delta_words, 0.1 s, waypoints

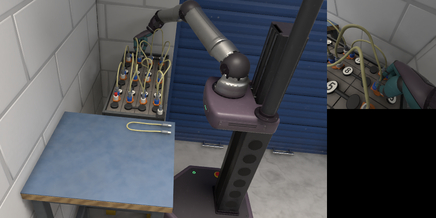R -76 723 1455, 1 96 -29, -100 0 -4, 1, tips 15 36 124, 16 59 125, 7 45 63, -10 43 56, -22 41 50. Base. Camera 792, 5 61 79, 100 -9 0

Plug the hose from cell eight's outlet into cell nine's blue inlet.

R right 1 down 9 away 1 cw 1 close 1t500517494i504483493m500500500r500500501l500500500 B500500500
